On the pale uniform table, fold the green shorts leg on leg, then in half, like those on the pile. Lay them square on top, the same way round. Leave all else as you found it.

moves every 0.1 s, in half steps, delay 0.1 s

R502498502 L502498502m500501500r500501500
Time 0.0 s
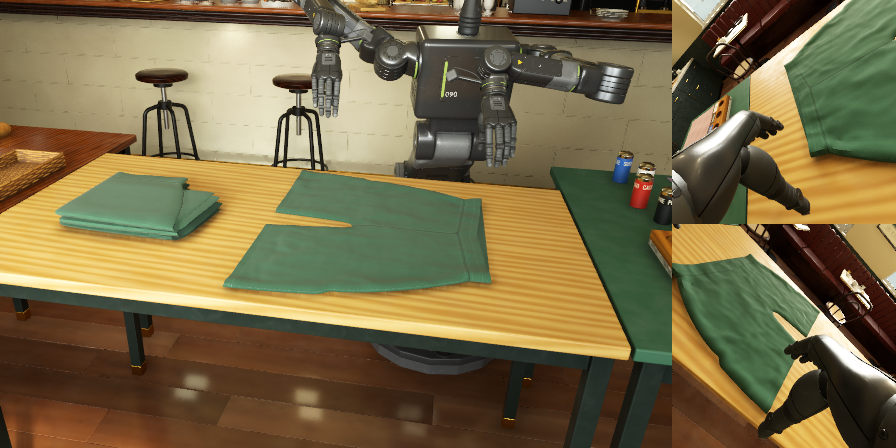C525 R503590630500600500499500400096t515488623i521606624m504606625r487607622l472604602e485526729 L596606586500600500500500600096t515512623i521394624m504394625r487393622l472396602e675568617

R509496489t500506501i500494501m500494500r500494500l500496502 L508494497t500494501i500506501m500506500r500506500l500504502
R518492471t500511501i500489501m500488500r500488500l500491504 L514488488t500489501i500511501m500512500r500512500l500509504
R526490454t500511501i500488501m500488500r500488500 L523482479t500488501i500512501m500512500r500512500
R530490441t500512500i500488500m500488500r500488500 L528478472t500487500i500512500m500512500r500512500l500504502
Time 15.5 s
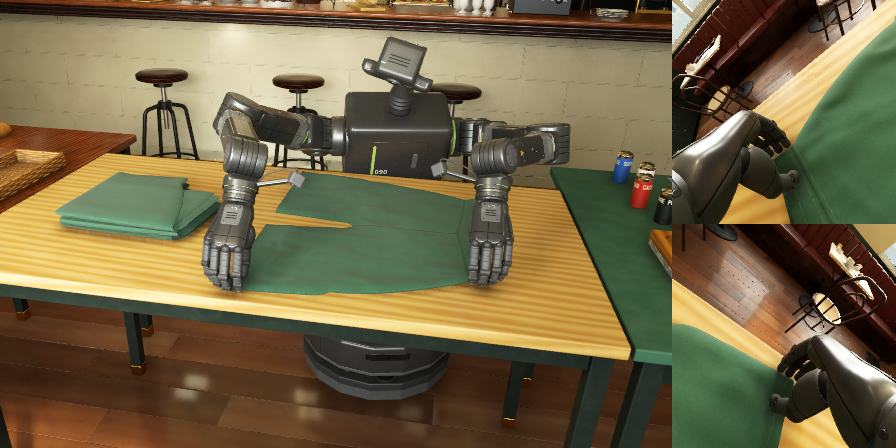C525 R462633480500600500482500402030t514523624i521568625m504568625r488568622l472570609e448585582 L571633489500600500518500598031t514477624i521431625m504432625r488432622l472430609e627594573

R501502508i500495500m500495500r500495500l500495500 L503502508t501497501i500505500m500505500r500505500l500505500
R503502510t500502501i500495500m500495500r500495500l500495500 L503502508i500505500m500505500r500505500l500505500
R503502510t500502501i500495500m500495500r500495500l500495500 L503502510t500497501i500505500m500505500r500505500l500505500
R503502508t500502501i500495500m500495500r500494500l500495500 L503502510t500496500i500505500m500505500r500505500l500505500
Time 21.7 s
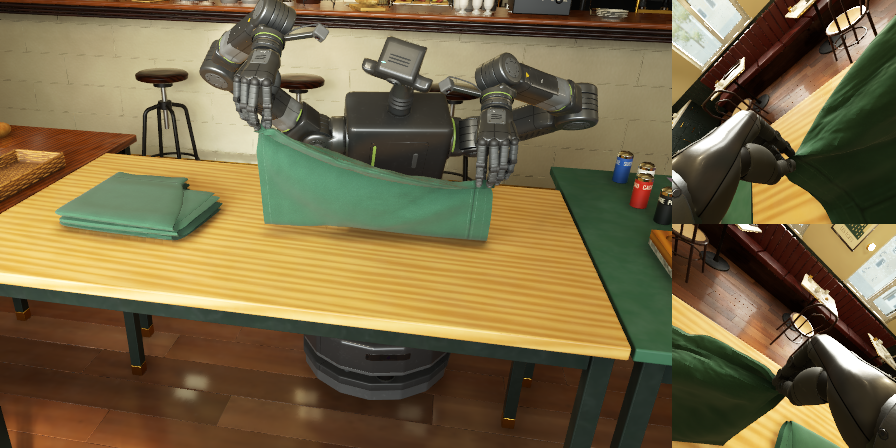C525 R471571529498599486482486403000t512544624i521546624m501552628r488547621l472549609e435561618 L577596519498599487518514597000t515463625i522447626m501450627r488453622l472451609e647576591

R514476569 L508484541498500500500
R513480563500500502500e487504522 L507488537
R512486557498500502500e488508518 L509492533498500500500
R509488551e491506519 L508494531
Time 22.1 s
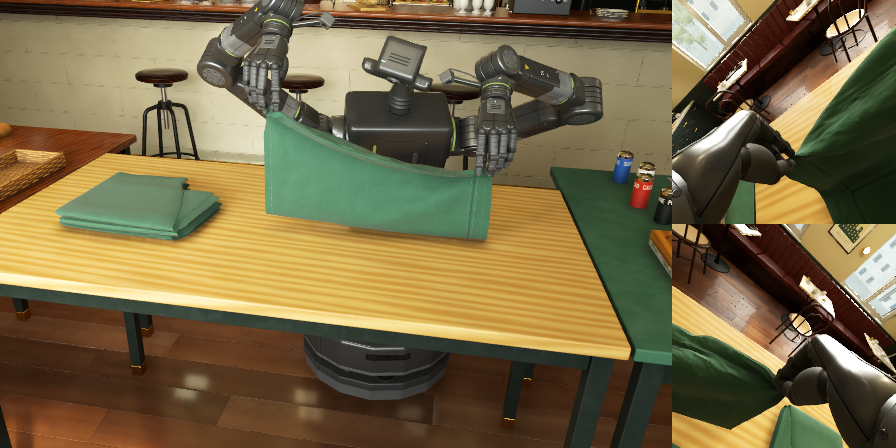C525 R473567542497599485482484403000t512544624i521546624m501553628r488547621l472549609e432562624 L578594527498599485518515597000t515463625i522447626m501450627r488453622l472451609e651574595

R508490543e493502519 L506494527
R506492527 L502494518
L503496508m504511494
hold
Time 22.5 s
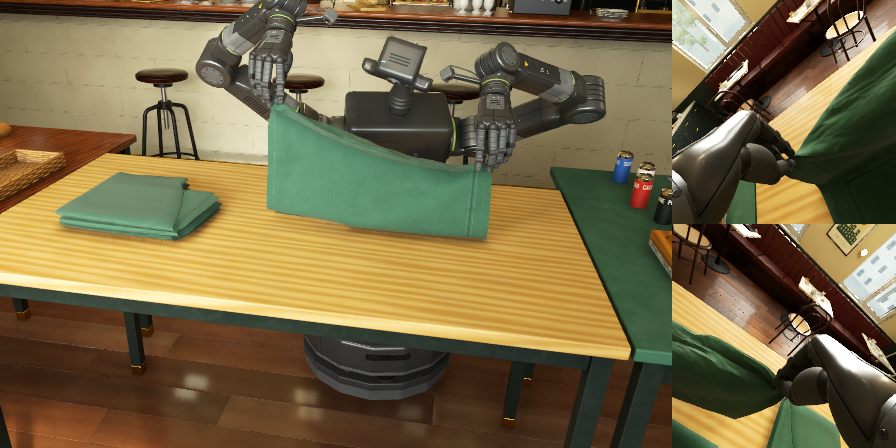C525 R474566548497599484482484403000t512544624i521546624m501553628r488547621l472549609e431562627 L579593531497599485518516597000t516463625i522447626m503450627r488453622l472451609e652574596

hold
Lt502466484
hold
R501494504 L501496504
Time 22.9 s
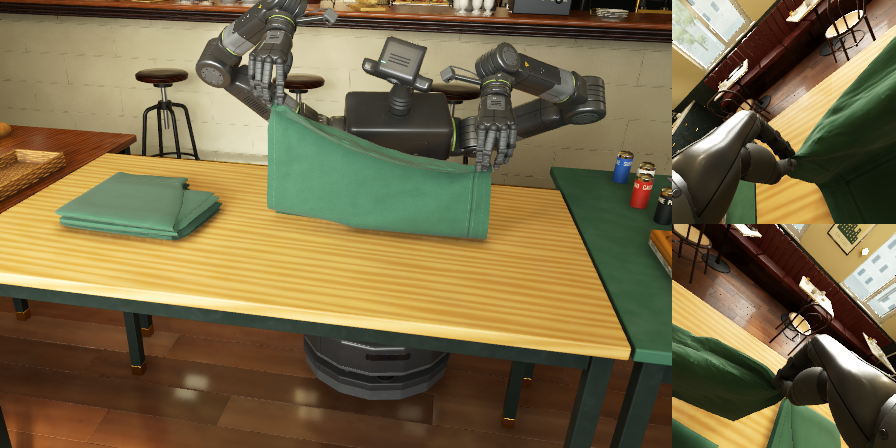C525 R474566548497599485482485403000t512544624i521546624m501553628r488547621l472549609e431562627 L579593531498599485518515597000t517463625i522447626m509450627r488453622l472451609e652574596

R501494504 L501494504
hold
hold
hold
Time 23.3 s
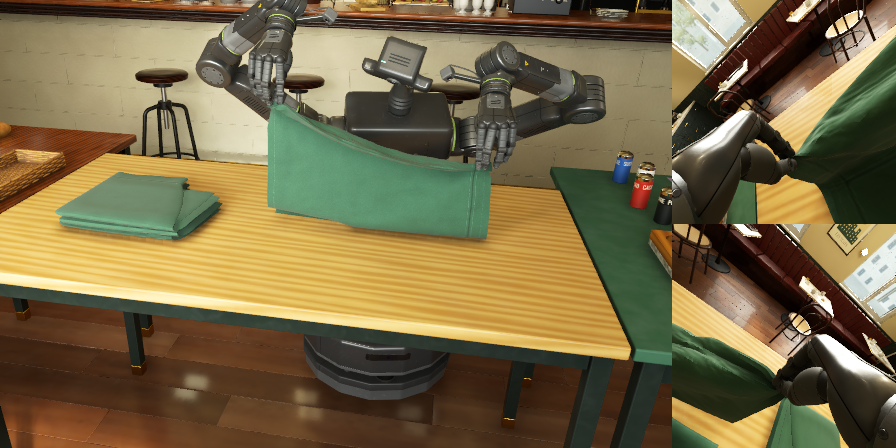C525 R474566548497599485482485403000t512544624i521546624m501553628r488547621l472549609e431562627 L579593531498599485518515597000t517463625i522447626m508450627r488453622l472451609e652574596

hold
hold
hold
hold
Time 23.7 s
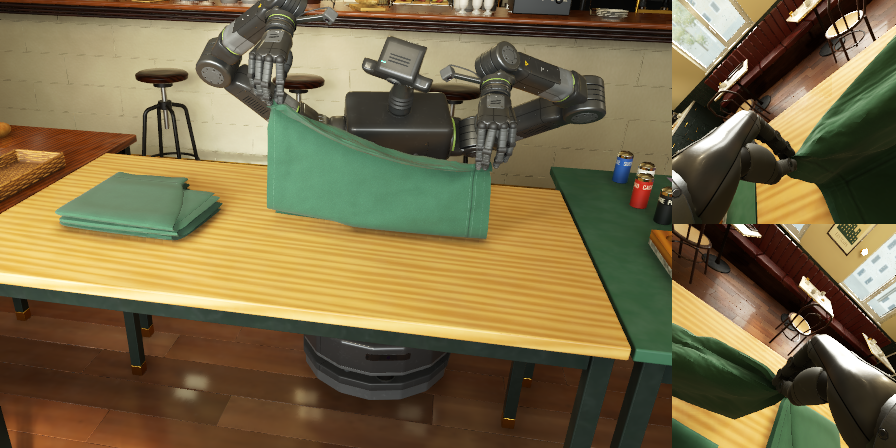C525 R474566548497599485482485403000t512544624i521546624m501553628r488547621l472549609e431562627 L579593531498599485518515597000t517463625i522447626m508450627r488453622l472451609e652574596

hold
hold
hold
hold
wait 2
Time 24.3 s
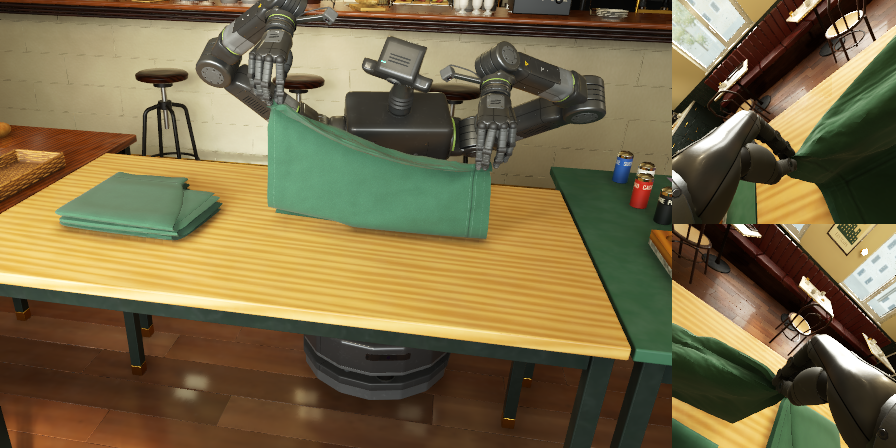C525 R474566548497599485482485403000t512544624i521546624m501553628r488547621l472549609e431562627 L579593531498599485518515597000t517463625i522447626m508450627r488453622l472451609e652574596

hold
hold
hold
R505498522498500500500 L504498514498500500500
R508498541 L506500525
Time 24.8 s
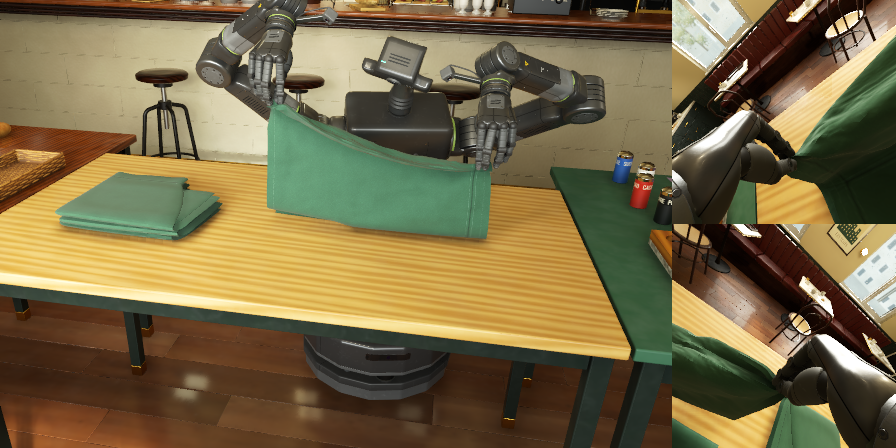C525 R474566548497599485482484403000t512544624i521546624m501553628r488547621l472549609e431562628 L579593531498599485518515597000t517463625i522447626m508450627r488453622l472451609e653574597

R510498559496498501500 L507500535496500501500
R513500565 L507500539496500503500
R514504571498500500500 L508502543496500503500
R514506575496500501500 L508504545496500501500
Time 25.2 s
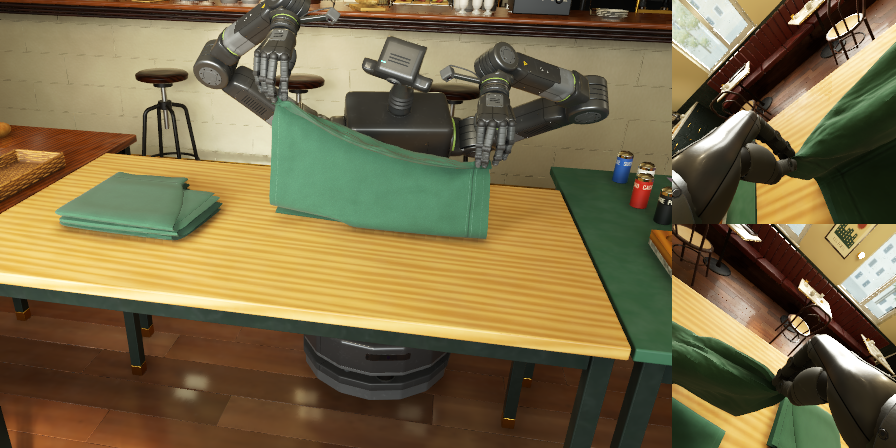C525 R476567560497598482483482403000t512544624i521546624m501553628r488547621l472549609e427565634 L580594538496598482518518597000t517463625i522447626m508450627r488453622l472451609e657575600

R514510575496500501500 L508508545496500501500
R514514573496500501500 L510510545496500501500e522518511
R514518571496500501500 L510512543496500501500e521522509
R511522565496500501500 L507514539496500501500
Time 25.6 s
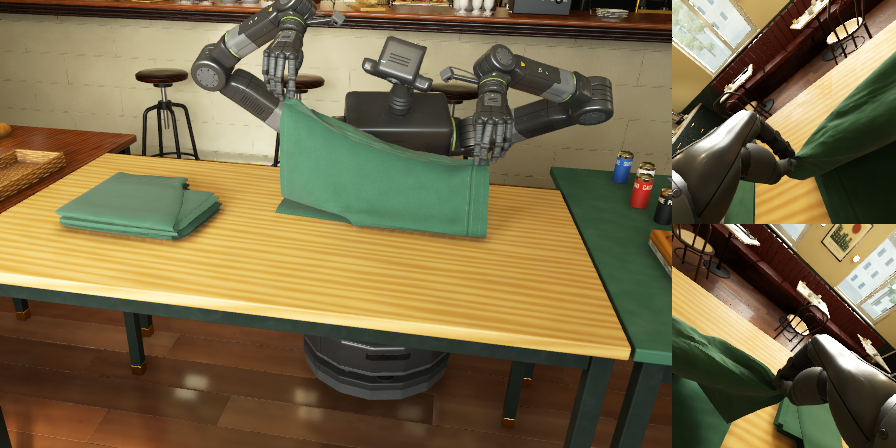C525 R479570575496598479482478404000t512544624i521546624m501553628r488547621l472549609e424569640 L582596547496598479518522596000t517463625i522447626m508450627r488453622l472451609e662578603

R509522553496500501500 L507512533496500501500
R508518545 L506508527496500501500
R506510527 L504504516
L501500506
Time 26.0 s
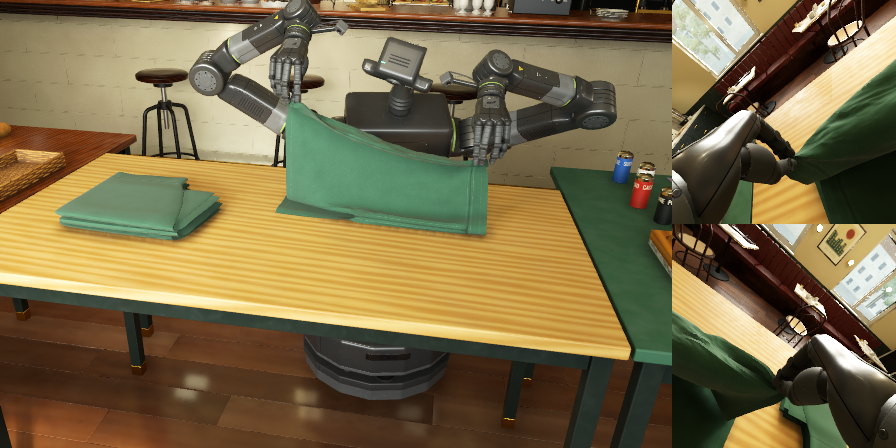C525 R481575586496597476483476405000t512544624i521546624m501553628r488547621l472549609e422572644 L583598554496597476518525595000t517463625i522447626m508450627r488453622l472451609e664580606

hold
hold
hold
hold
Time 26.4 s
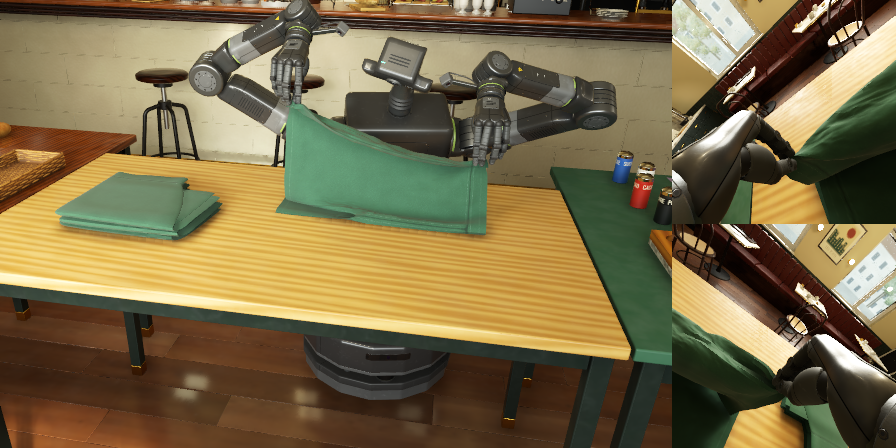C525 R481575586496597476483476404000t512544624i521546624m501553628r488547621l472549609e422572644 L583599554496597476518524595000t517463625i522447626m508450627r488453622l472451609e664580606

hold
hold
hold
R500498500 L502498500 B499500500
R500496498 L502498498 B498501500
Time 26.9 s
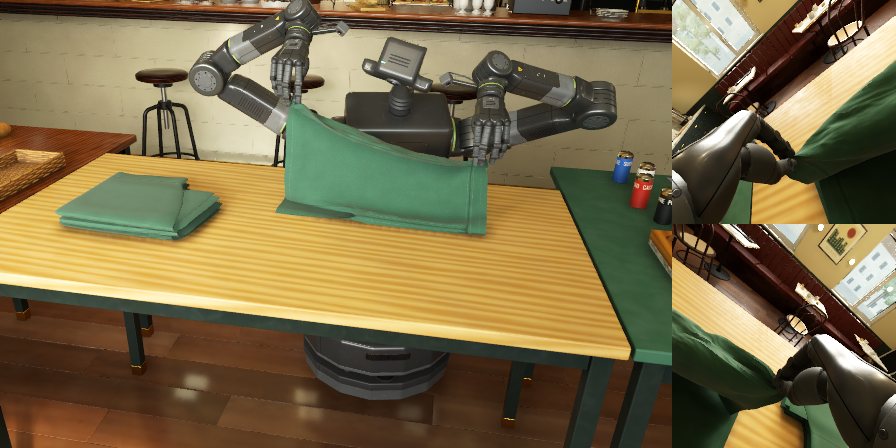C525 R481575586496597477483476404000t512544624i521546624m501553628r488547621l472549609e422572644 L583599553496597476518524595000t517463625i522447626m508450627r488453622l472451609e664580606

R499496496 L501498496 B497501499
R501496494e498500488 L501496494 B496501499
R501498492 L499498492 B495501499
R499498490 L499498492 B494501499
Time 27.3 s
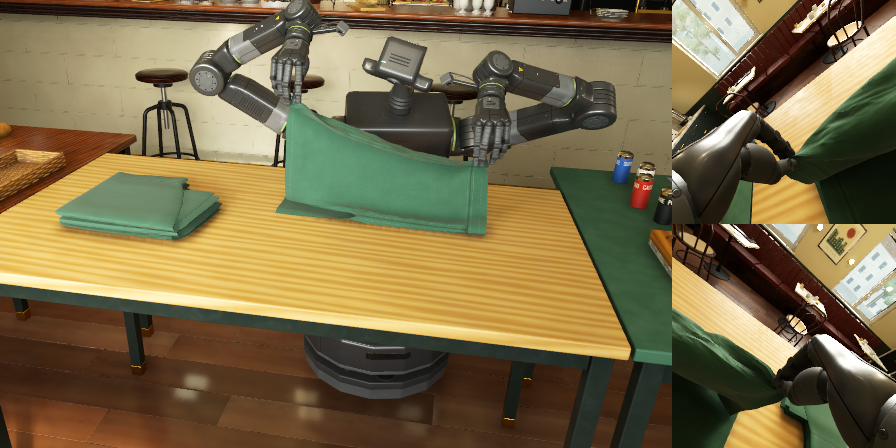C525 R481575586496597477482476404000t512544624i521546624m501553628r488547621l472549609e422572644 L583598553496597476518524595000t517463625i522447626m508450627r488453622l472451609e664580606

R498498488 L501498492 B494502499
R498498488 L501498490 B493502499
R500498486498498500500 L502498486 B492502499
R500498484 L500498484 B492502499
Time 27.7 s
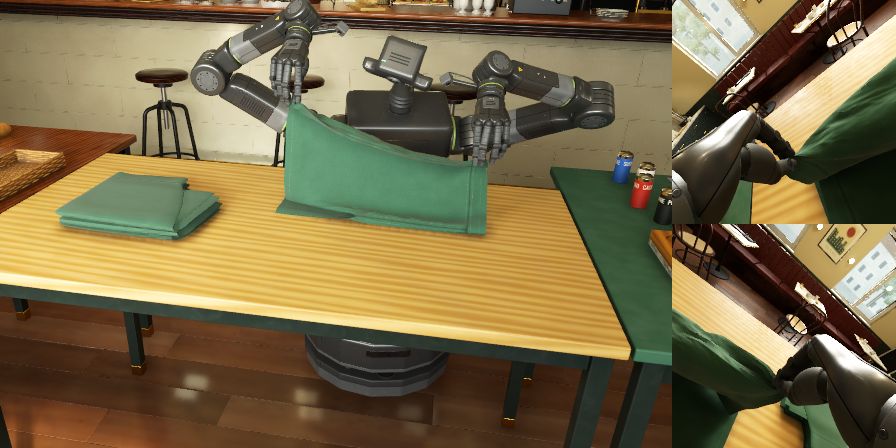C525 R481575586496597476483476405000t512544624i521546624m501553628r488547621l472549609e423572646 L583599553495597476518524595000t517463625i522447626m508450627r488453622l472451609e664580608

R498496482 L498496484 B491503498
R499496480 L500498482500498500500 B490503498
R499498480 L501498482 B489503498
R499498478 L500496482 B489503498
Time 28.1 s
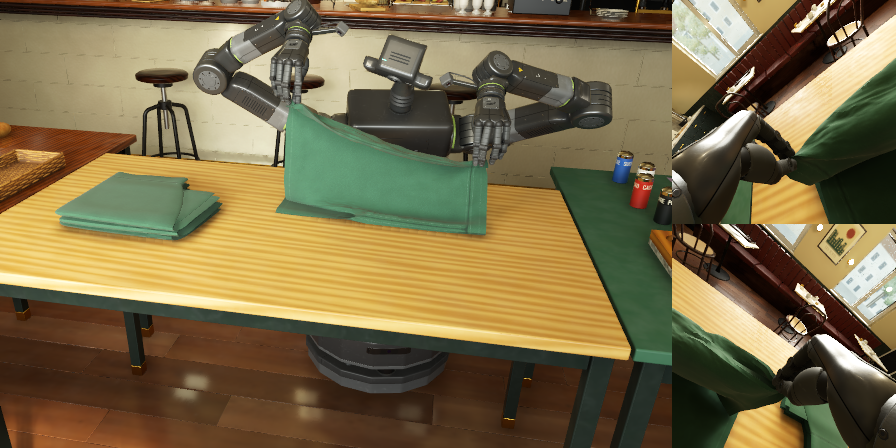C525 R481575586496597476482476405000t512544624i521546624m501553628r488547621l472549609e424572650 L583599553496597477518524595000t517463625i522447626m508450627r488453622l472451609e663580610

R499498476 L499498478 B488503498
R498496474500498500500 L499498476 B488503498
R498496474 L499498478498498500500 B487503498
R498498472 L499496476 B486504498
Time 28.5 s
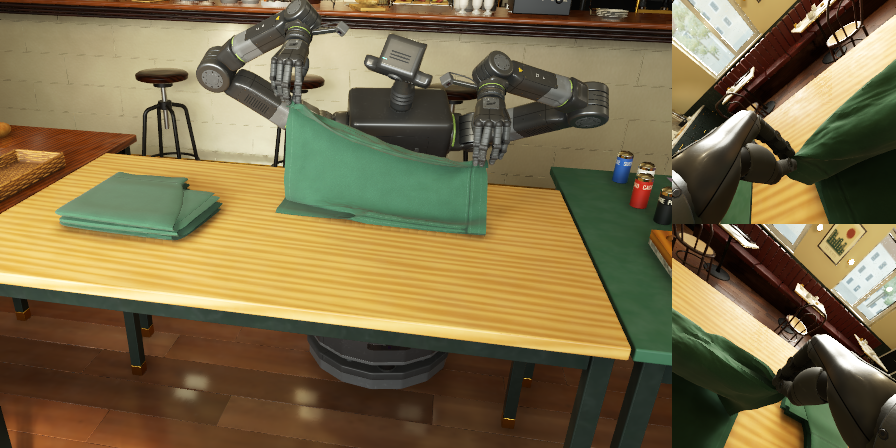C525 R481575585496597476483476404000t512544624i521546624m501553628r488547621l472549609e425571654 L583599553496597476518524595000t517463625i522447626m508450627r488453622l472451609e662581612

R498498474 L501496476e491496493 B486504498
R498496472 L500496474 B486504497
R498496468500498500500 L498498472 B485504497
R495498466 L498500472500498500500 B484504497
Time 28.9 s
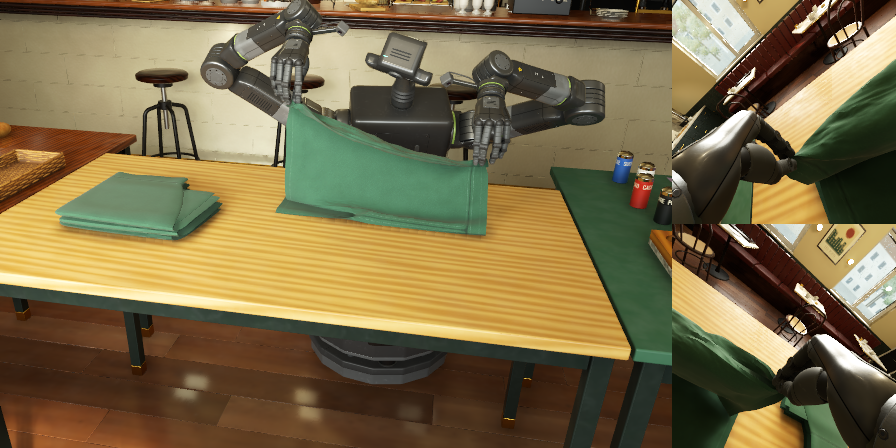C525 R481575585496597477482476404000t512544624i521546624m501553628r488547621l472549609e428570659 L583599553496597476518524595000t517463625i522447626m508450627r488453622l472451609e661580615

R498496468 L500498472 B484504498
R498498470 L500496472 B484505498
R498498468498498500500e505500479 L498498470 B484505497
R497498464 L500498468 B484505497
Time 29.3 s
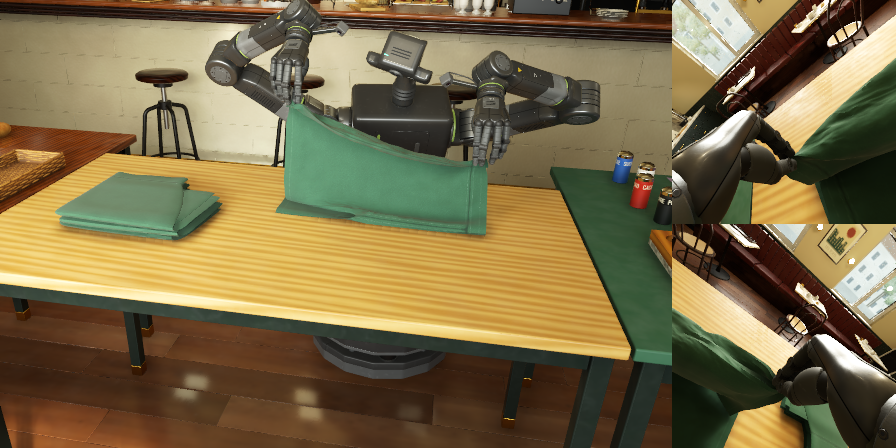C525 R481575585496597476483476404000t512544624i521546624m501553628r488547621l472549609e430569663 L583598553495597476518524595000t517463625i522447626m508450627r488453622l472451609e659581619

R497496464 L500498470500498500500 B483504497
R497496466 L498496470 B483504497
R498496468 L498496470498498500500 B483505497
R497496466500498500500 L500496470e484496490 B483505497
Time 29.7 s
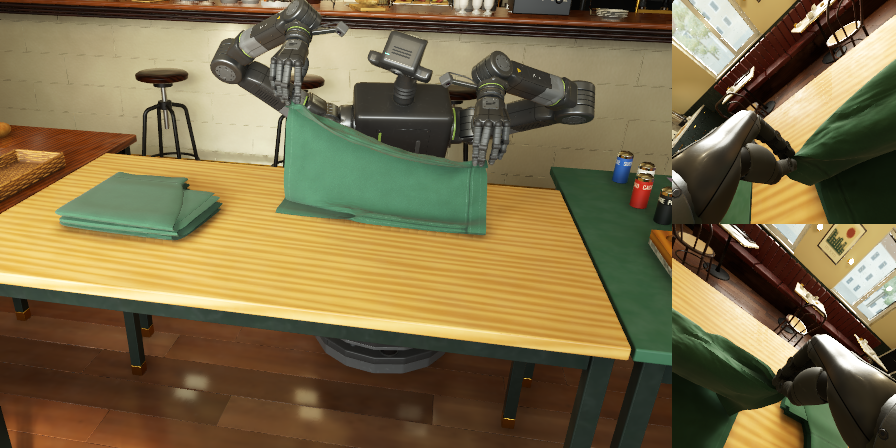C525 R481575585496597476482476405000t512544624i521546624m501553628r488547621l472549609e433567668 L583598553496597476518524595000t517463625i522447626m508450627r488453622l472451609e657582622

R499498464 L502500467 B483505497
R497498464 L500496468500498502500 B483505497
R497496466498498500500 L498498470 B483505497
R497498466 L498498470498498500500 B483504497
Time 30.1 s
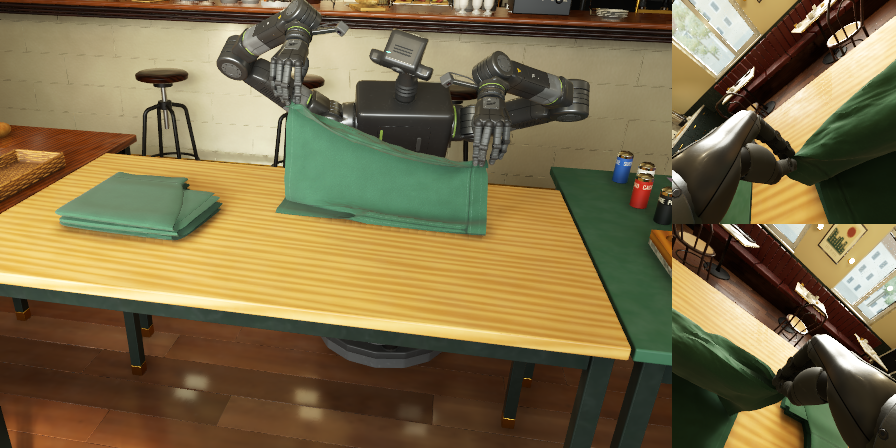C525 R481575585496597477483476404000t512544624i521546624m501553628r488547621l472549609e437566673 L583599553495597477518524595000t517463625i522447626m508450627r488453622l472451609e655581626

R497496466 L500496468 B483504497
R497498466 L498496470 B483505498
R497496466 L500498470500498500500 B483505498
R499496466500498502500 L500498470 B484504497
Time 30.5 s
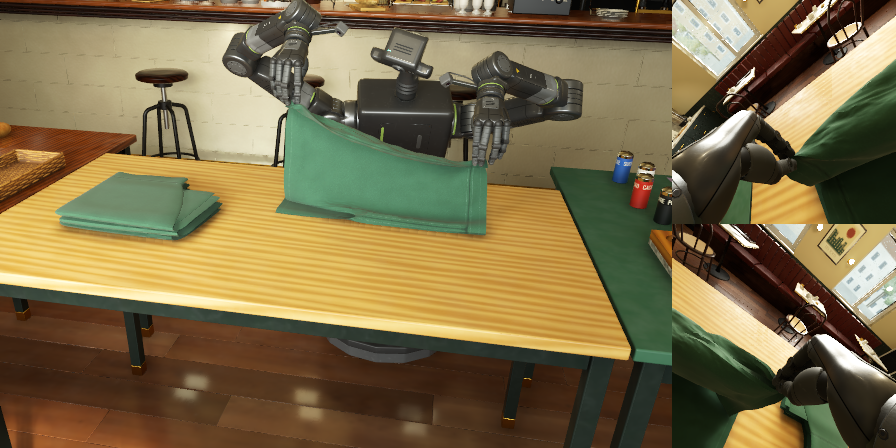C525 R481575585496597476482476405000t512544624i521546624m501553628r488547621l472549609e441564677 L583599553496597476518524595000t517463625i522447626m508450627r488453622l472451609e653582630

R498496468 L500498472 B485504497
R496498468 L498498472 B485504497
R498498470 L498498474 B485504497
R498496472 L499496476498498500500e481500491 B485504498
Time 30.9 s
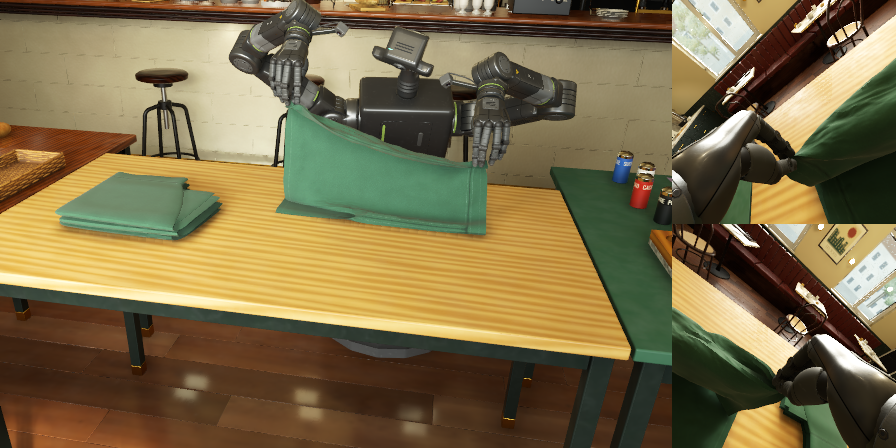C525 R481575585496597477482476404000t512544624i521546624m501553628r488547621l472549609e445563681 L583599552495597476518524595000t517463625i522447626m508450627r488453622l472451609e650583633

R498496472498498500500 L499496476e479496491 B485504498
R500496472e508504473 L501496476 B486504498
R498496474 L501498476 B487504497
R498500472 L501500476500498502500 B487504498
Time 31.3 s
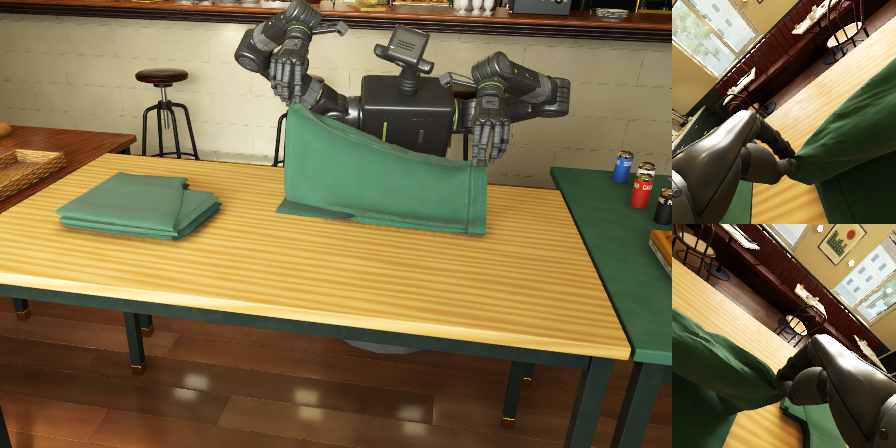C525 R481575585496597476483476405000t512544624i521546624m501553628r488547621l472549609e448563683 L583599553496597476518524595000t517463625i522447626m508450627r488453622l472451609e647582637

R499496476 L501496478 B488503498
R499494480 L500494482 B489503498
R499496480 L500496482 B489503498
R499500480500498500500 L500500482 B490503498
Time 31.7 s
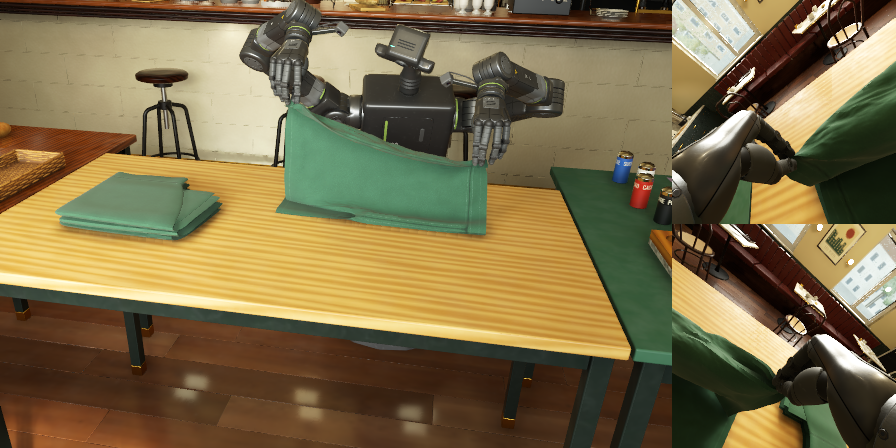C525 R481575585496597476482476405000t512544624i521546624m501553628r488547621l472549609e451562685 L583598553495597476518524595000t517463625i522447626m508450627r488453622l472451609e644583640

R500496482 L500498484 B491502499
R500496484 L500496486 B491502499
R500498484 L500498486500498500500 B492502499
R500496488 L503496490 B493502498
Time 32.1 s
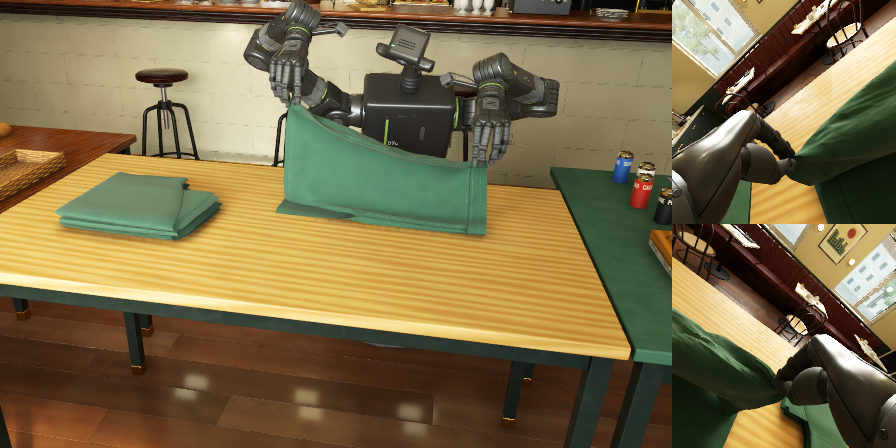C525 R481575585496597476483476404000t512544624i521546624m501553628r488547621l472549609e454562686 L583599553495597476518524595000t517463625i522447626m508450627r488453622l472451609e641583642

R501496490 L503496490 B494502498
R501498490 L501498492 B494502499
R501496492 L499498494 B495502500
R501494494 L503498494 B496501500
